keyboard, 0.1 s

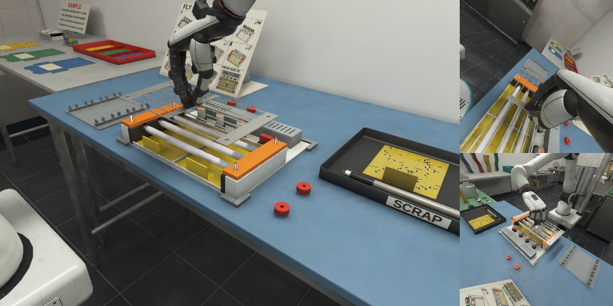R -82 248 682, -3 100 4, -76 -5 65, 11, tips 22 50 176, 33 82 178, 9 82 177, -14 61 79, -31 59 72. Base. Camera 380, 1 50 86, 100 -1 0

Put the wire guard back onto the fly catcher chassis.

> d5 f5 s11 x11
